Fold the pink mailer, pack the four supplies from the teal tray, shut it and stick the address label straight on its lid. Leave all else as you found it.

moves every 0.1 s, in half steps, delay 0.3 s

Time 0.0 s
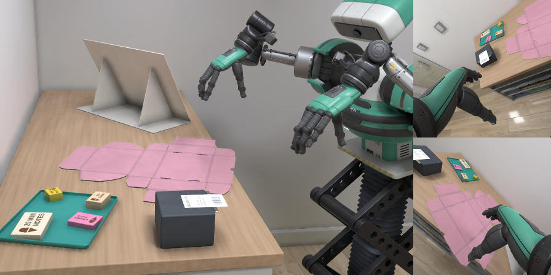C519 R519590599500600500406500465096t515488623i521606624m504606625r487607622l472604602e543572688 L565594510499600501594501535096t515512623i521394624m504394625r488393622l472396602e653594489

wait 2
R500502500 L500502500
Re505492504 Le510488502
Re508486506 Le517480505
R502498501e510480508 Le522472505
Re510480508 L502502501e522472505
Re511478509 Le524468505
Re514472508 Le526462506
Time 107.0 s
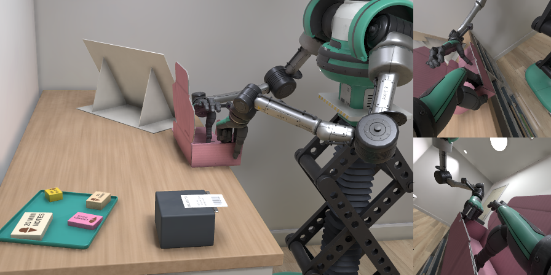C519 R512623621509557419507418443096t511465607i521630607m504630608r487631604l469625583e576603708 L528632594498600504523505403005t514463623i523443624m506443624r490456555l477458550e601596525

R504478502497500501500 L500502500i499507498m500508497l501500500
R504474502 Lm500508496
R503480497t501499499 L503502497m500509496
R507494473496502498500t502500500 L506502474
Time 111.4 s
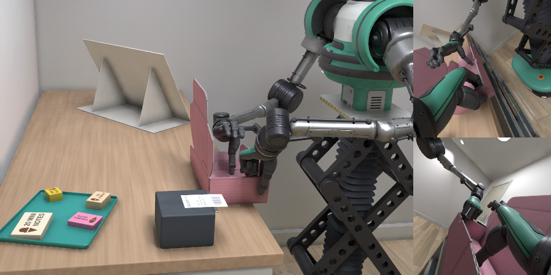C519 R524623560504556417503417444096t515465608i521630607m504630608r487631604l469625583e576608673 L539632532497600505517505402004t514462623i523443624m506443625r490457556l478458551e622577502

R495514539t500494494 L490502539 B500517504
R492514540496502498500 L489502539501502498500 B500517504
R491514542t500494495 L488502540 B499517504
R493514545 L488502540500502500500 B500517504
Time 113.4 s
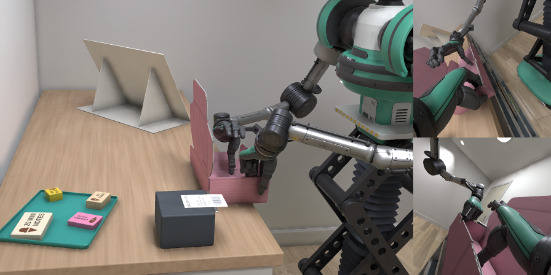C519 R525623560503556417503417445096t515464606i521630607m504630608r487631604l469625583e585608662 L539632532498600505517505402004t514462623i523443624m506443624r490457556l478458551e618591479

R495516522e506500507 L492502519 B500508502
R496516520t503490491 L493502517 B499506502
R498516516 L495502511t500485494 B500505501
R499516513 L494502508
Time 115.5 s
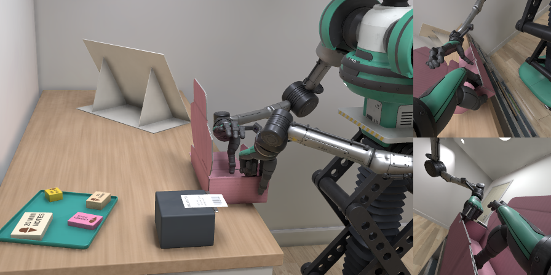C519 R524623560503557418503418443096t517462605i521630607m504630608r487631604l469625583e586607661 L538632533498600505517505402005t514463623i523442624m506442625r490457556l478458551e617593476

Rt498490490 Lt500509501i500492501m500491500r500501502l500501501
Lt501515501i500486501m500486500r500502506l501502505
Rt498490490 Lt501519500i500482500m500482500r500501504l500501504
Rt498490490 Lt501520500i501481500m500482500r500503505l500501503
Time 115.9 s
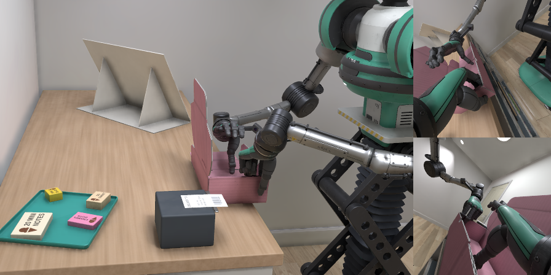C519 R524622560503556417503417444096t517462605i521630607m504630608r487631604l469625583e586607660 L538632533498600505517505402010t514465623i523440625m506440625r490457556l478458551e617593476

Rt498490490 Lt500516500i501486500m500486500r500503506l501502503
Rt498490490 Lt500510500r500502506l501502503
Li500497500r500500505
Rt498490490 Lr500499505l501500502
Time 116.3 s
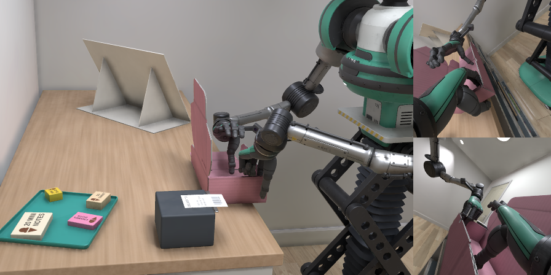C519 R524623560503556417502417444096t516462605i521630607m504630608r487631604l469625583e586607660 L538631533497600505517505402047t515484624i523421625m506421625r490459560l478460555e617593476

Lr500498505
Lr500498505
Lr500498505l500499501
Lr500498504
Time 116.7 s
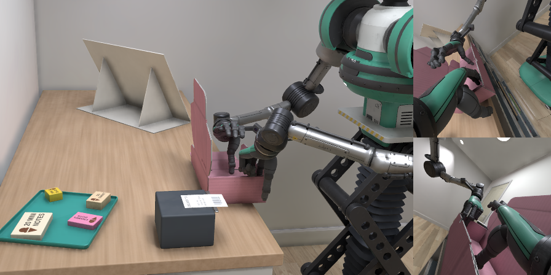C519 R524623560503556417502417444096t515463605i521630607m504630608r487631604l469625583e586607660 L538631533497600505517505402065t515494624i524413625m506413625r490461565l479462558e617593475

L501490503
L501458503
R498496499 L499424502r500499500
R501486498 L498408499r500501497
R499468508 L500422500
R495448528t501498499 L500458500r500501497
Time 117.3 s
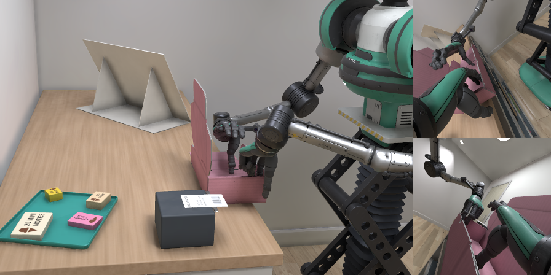C519 R524623560504556417502417444096t515463605i521630607m504630608r487631604l469625583e586607661 L538628533497600505517505402065t515494624i524413625m506413625r490459570l479461560e616592475

R490452561513498501500t501500501 L490488509
R488482599538494503500t501501501e478442590 L472502527498500499500
R485512626560492505500e469416606 L454504544494500498500
R486520635571492507500t500501501 L446506552
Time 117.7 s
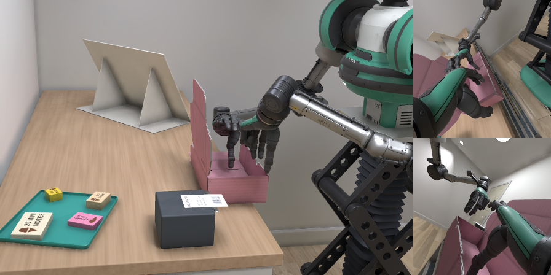C519 R524617562503556417502417444096t514463605i521630607m504630608r487631604l469625583e586606663 L538613533497600505517505402066t515494624i524413625m506413625r490460567l479461560e613589473

R486516630573490506500 L446506552494498498500
R487512622575490507500 L450506549
R488506597563492504500 L459504537496500498500
R494502552536496502500 L477502519
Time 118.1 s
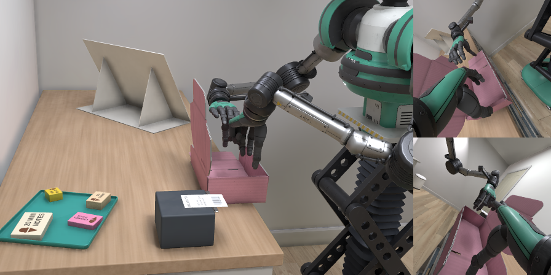C519 R522617585504581442508442419096t515463606i521630607m504630608r487631604l469625583e581592682 L531614540499600502517503402066t515494624i524413625m506413625r490460566l479461560e603591479

L493500506
R502500501
hold
hold
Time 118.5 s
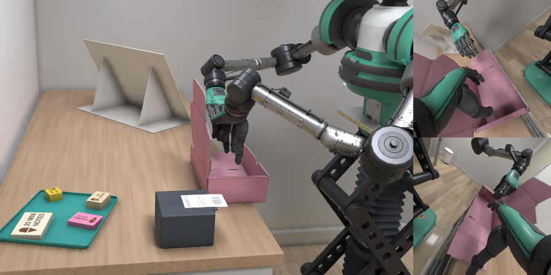C519 R519620606503598479514479403096t515464606i521630607m504630608r487631604l469625583e577579690 L522615547501600500517500402066t515494624i524413625m506413625r490460566l479461560e593591486

hold
R502500496
L503498499
R502500496
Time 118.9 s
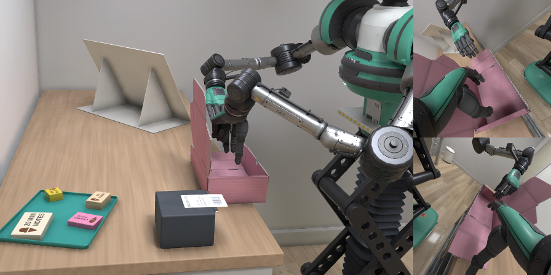C519 R520620606503598480514480403096t515464606i521630607m504630608r487631604l469625583e577579690 L523615547500600500517500402066t515494624i524413625m506413625r490460566l479461560e593591486

hold
hold
hold
Rt503502502
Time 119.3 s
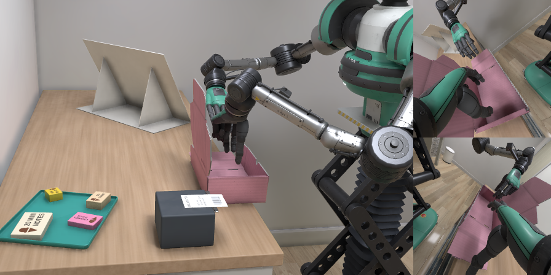C519 R520620605503598480514479403096t515464606i521630607m504630608r487631604l469625583e577579690 L523615547500600500517500402066t515494624i524413625m506413625r490460566l479461560e594591486

Rt530521510i501504498m500503501r500501500
Rt558553507i503507495m500509500r499504499l499499501
Rt564585489i505510493m500519496r497507499l496499502
Rt535603467i505510492m500517495r496511495l493498502
Rt492592459m501509497r496507497l492498501
Rt472560472i501503497r498503498
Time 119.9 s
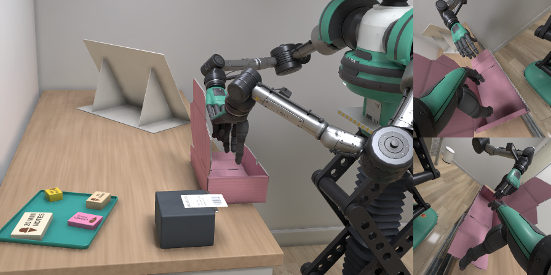C519 R520620605503598480514479403096t543482616i522633605m504634608r487633604l469625583e577579690 L523615547500600500518500402066t515494624i524413625m506413625r490460566l479461560e594591486

Rt473528489m500502499r499502498
Rl499500500
Rt493503501m500502498 L500510500
Rr500501499 L497534503500504500500
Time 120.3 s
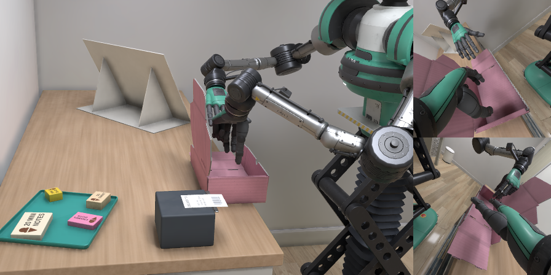C519 R520620605503598480514479403045t577587581i527643597m504651604r483643599l462623585e577579690 L523615547500600500518500402066t515494624i524413625m506413625r490460566l479461560e594591486

Rt500499500 L495556502
Rt500500499 L497564501
Rt500500499 L500564500
Rt499501500 L502564501
